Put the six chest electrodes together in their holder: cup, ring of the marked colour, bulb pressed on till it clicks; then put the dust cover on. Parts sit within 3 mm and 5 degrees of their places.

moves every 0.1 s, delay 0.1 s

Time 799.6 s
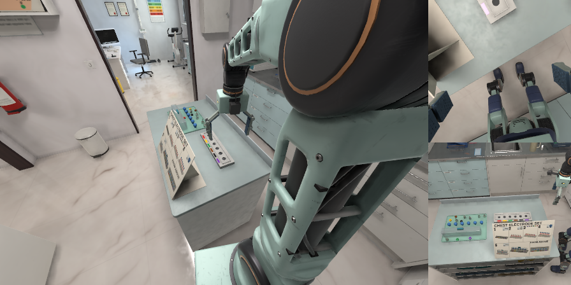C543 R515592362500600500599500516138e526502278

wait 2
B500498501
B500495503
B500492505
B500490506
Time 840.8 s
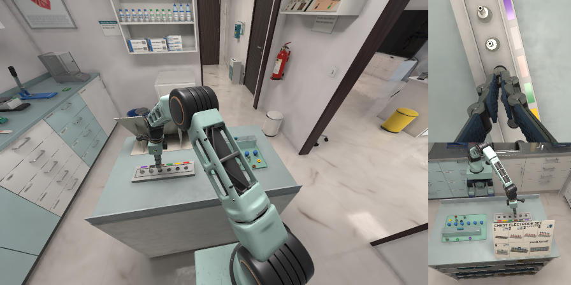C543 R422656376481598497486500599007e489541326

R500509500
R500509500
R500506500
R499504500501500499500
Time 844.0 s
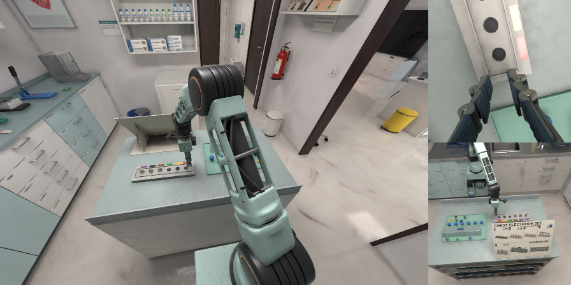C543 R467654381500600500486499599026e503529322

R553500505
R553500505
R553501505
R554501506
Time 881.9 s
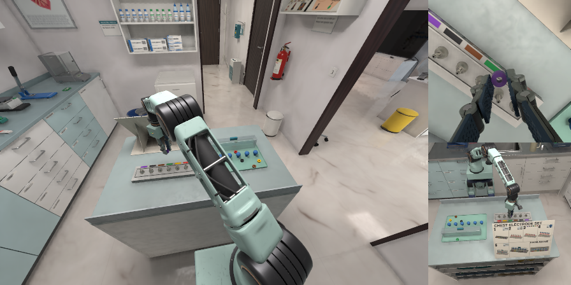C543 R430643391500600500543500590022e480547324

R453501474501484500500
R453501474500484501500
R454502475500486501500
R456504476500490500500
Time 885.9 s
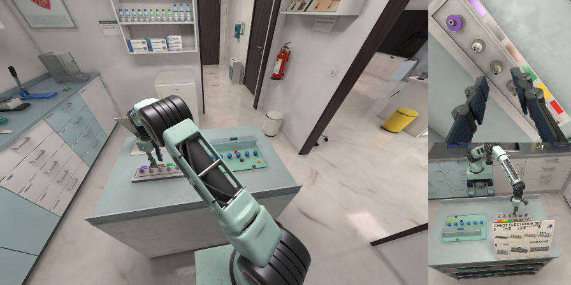C543 R425652377499600500530500595037e475545317

R556502509500516499500
R556502509500516499500
R556502510500516499500
R556502510499516500500
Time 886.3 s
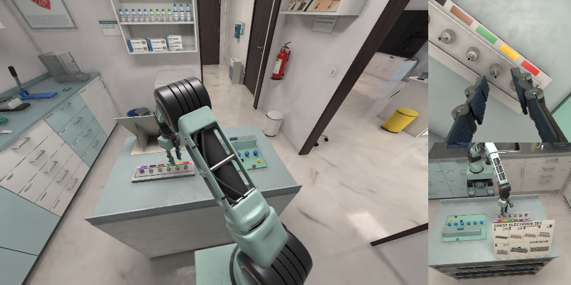C543 R449652382500600501552499585037e485535318

R555503509499516500500
R556503510500516499500e517493504
R555503509500516499500e516494504
R555502510500515500500e518495506
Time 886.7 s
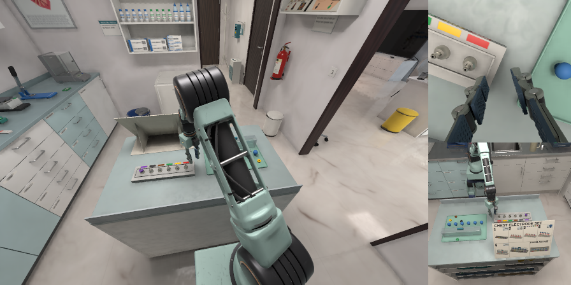C543 R473654386500600500571500570037e494531320

R556503510500516500500e520497507
R556503510500516499500
R555502509500516499500
R556502509500516500500
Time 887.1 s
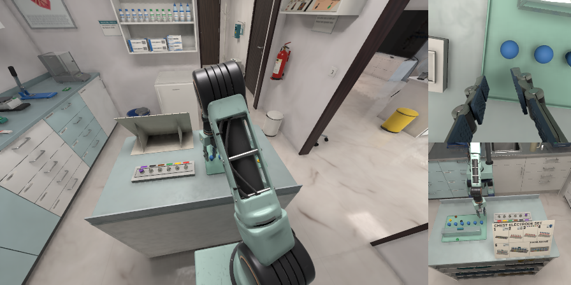C543 R498655391500600500586500551037e503529323

R555503509500515500500
R556503510500515500500
R554503510500515500500
R555504509500514499500
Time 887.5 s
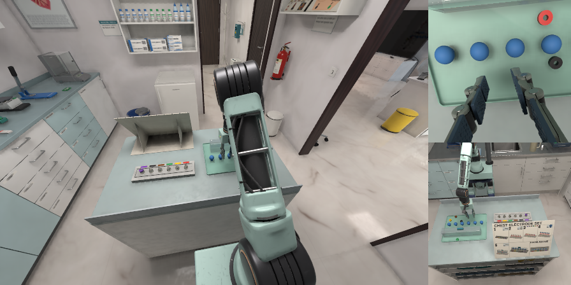C543 R522656395500600500596500529037e513530327

R553505509500511499500
R541506508500506500500
R528507505e511508508
R514504502
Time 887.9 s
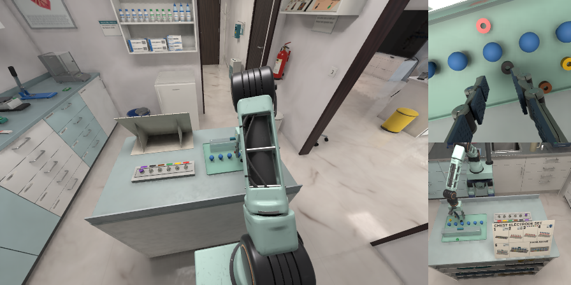C543 R542658399499600500599501516037e522534332

R504501501
hold
hold
R500513500
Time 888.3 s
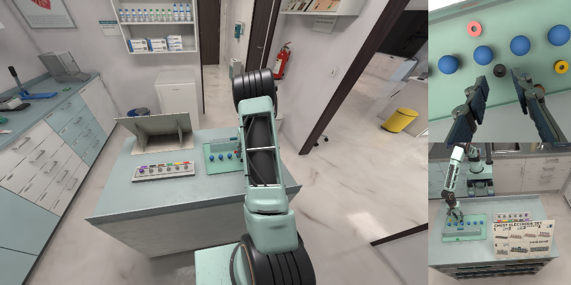C543 R544659399500600500599500516037e524535333

R500525500
R500528500
R499521500
R500511499
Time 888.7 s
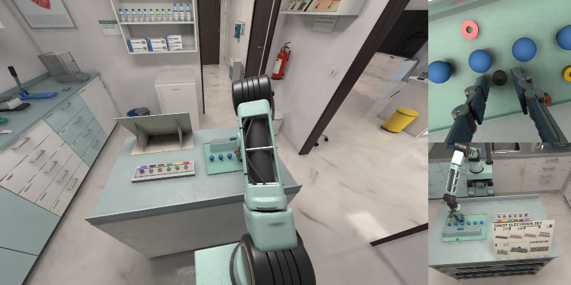C543 R544668399500600500599500516037e524540337

hold
R500501500
R500500500500501500479
R500500500
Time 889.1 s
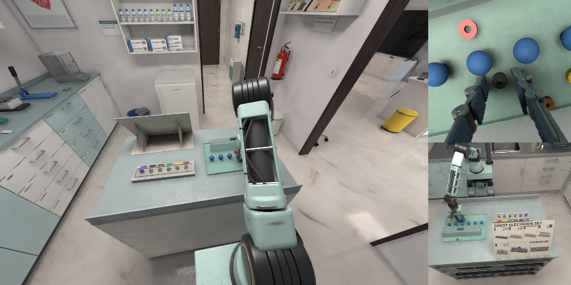C543 R544670399500600500599500516037e524541338

hold
hold
hold
hold
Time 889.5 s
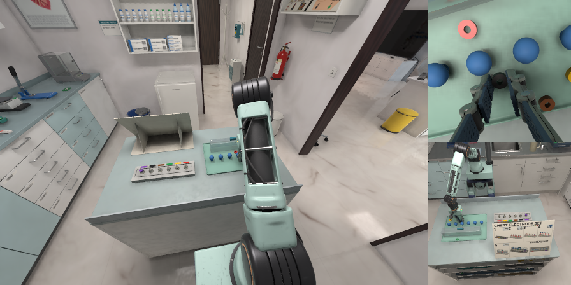C543 R544670399500600500599500516022e524541338

R500498500500500500492
R499488500
R496476499500499500500
R484467497500497500500
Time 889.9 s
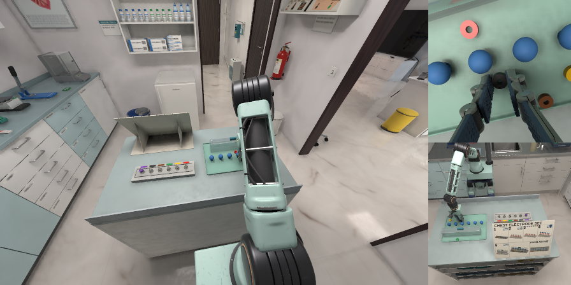C543 R544667399500600500599500516022e524540337

R471464495500494500500
R459469493500490500500
R453477492499486500500
R450485492499485500500
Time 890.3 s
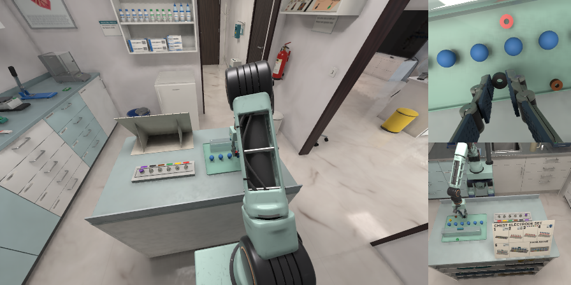C543 R530653397500600501596500527022e519530329

R449490492499485500500
R448493491500484500500
R447495491500484500500e478496489
R448497490500485500500
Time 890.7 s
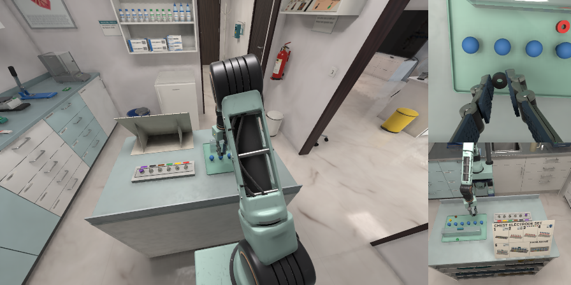C543 R508649393500600501587499549022e511526323

R447498490499485501500
R448498491500485501500
R448498491500484500500
R448498491500484500500
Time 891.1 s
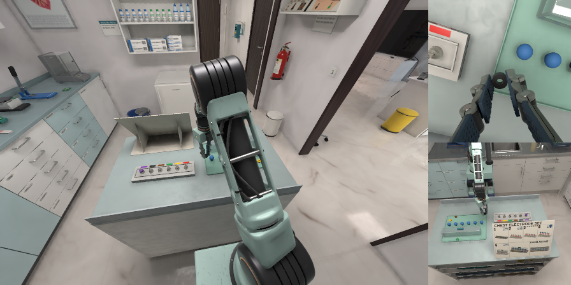C543 R485648388500600500574500568022e502526319

R448498491500485500500
R447498491500485501500
R447498491500485501500
R448498491500485501500
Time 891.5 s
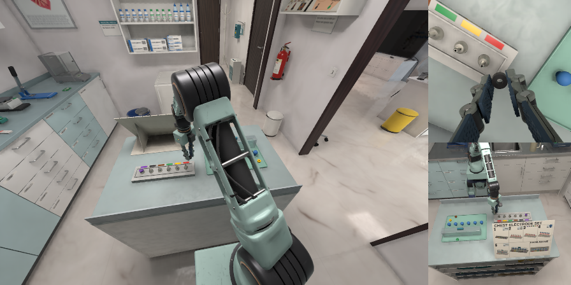C543 R462647384500600500556500583022e494529318

R448497491500484500500
R448498491500484500500e477515497
R447498491500484501500
R448499491500485501500
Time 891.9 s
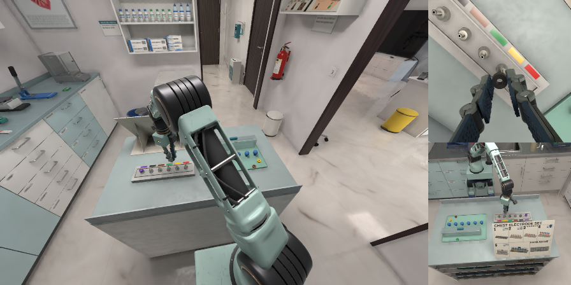C543 R439645380501600500535500594022e485534317

R448499491500486501500
R448500491500488500500
R451501491501491500500
R462505493501495501500
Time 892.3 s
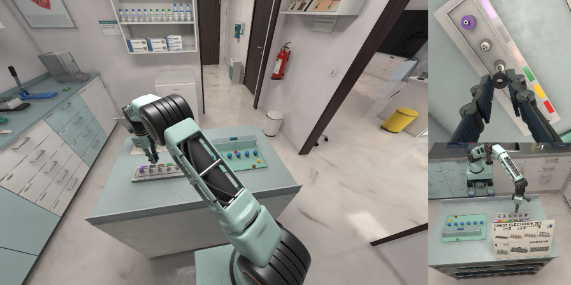C543 R417645376501600500515500599022e475544317

R477507496
R490505499
hold
hold
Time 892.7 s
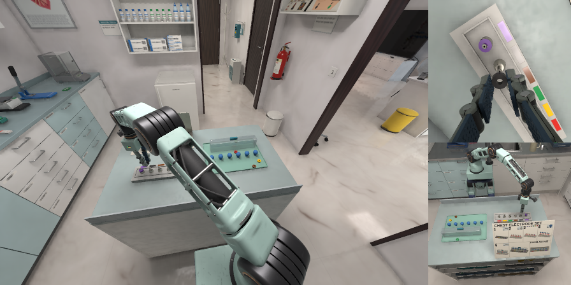C543 R408647374500600500513500599022e470551317

hold
R501509500
R501517500
R501519500
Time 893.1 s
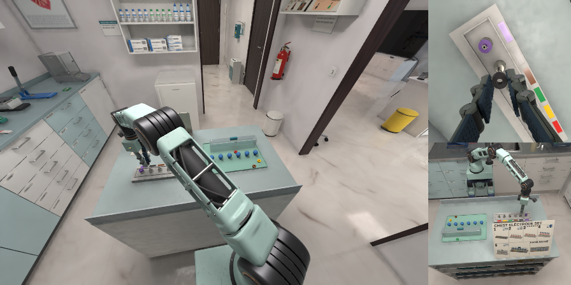C543 R408649374500600500513500599022e470551317

R500516500
R500511500
R500508500
R501509500
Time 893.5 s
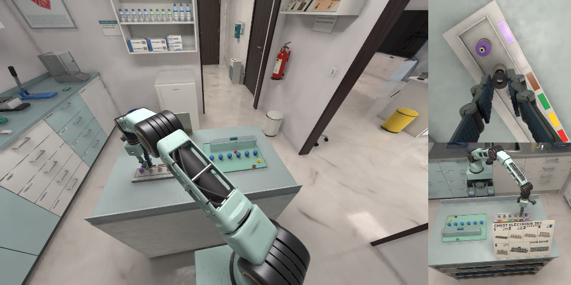C543 R408656374500600500513500599022e469554318

R501511500
R500510500
R499508500
R500506500
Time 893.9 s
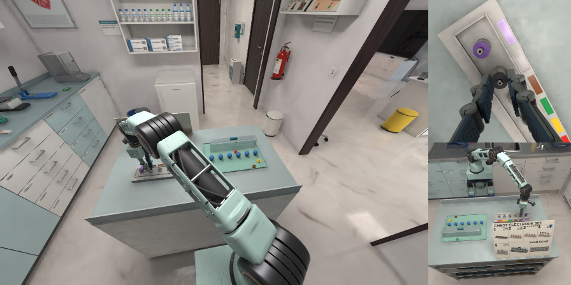C543 R408660374500600500513500599022e468556319

R500504500
hold
hold
R500500500500499500515
